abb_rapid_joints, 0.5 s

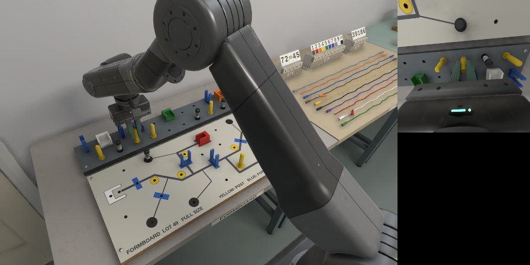R joints -20 56 60 0 64 20, 678 155 47, 0 0 -100, 0 100 0, 12. Torso joints 434. Base. Camera 100 306 591, 60 -41 -69, -55 -83 2
MoveAbsJ [-20.0,56.4,59.8,0.0,63.5,20.2], vmax, fine, tool0;
g_MoveTo 11.7;
Set_torso [433.8];
Set_base [0.0,0.0,0.0];

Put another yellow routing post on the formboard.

MoveAbsJ [-20.3,44.0,72.2,0.0,63.5,20.6], vmax, fine, tool0;
g_MoveTo 0.4;
Set_base [0.1,-0.1,0.0];
